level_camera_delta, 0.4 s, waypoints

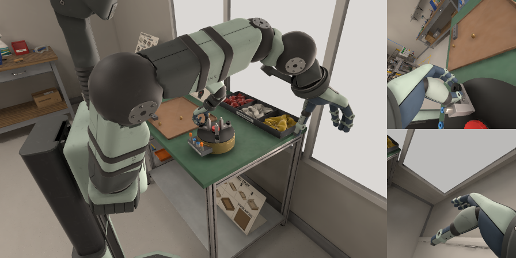R 248 304 445, 0 100 0, 97 0 23, 81, tips 13 -10 103, 18 89 104, 3 89 105, -11 90 102. L -8 652 1060, 0 100 1, 93 1 -36, 20, tips 13 -22 104, 20 -55 105, 5 -55 105, -8 -34 55. Base. Camera 762, -4 54 84, 100 7 0

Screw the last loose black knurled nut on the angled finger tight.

R500500499500500500500 L499499499500583500481t502477492i499510497m500510496r500500497 B500500500
